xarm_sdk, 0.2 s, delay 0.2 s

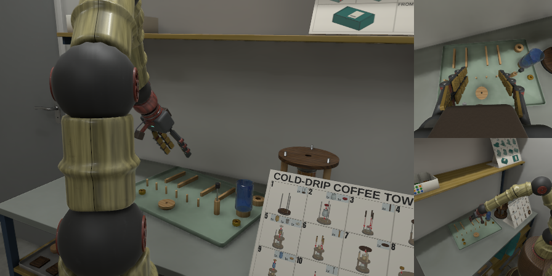R 684 71 1033, 52 -29 -80, -49 -87 0, 81. Base. Camera -361 -225 1397, 94 17 -28, 19 -98 2
arm.set_servo_cartesian([684.3, 70.9, 1033.4, 179.8, -36.5, -29.1])
arm.set_gripper_position(522)
base.move(0.0, 0.0, 0.0)

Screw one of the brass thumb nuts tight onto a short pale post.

arm.set_servo_cartesian([706.8, 161.0, 987.8, 180.5, -36.5, -30.2])
base.move(0.1, -0.1, 0.0)
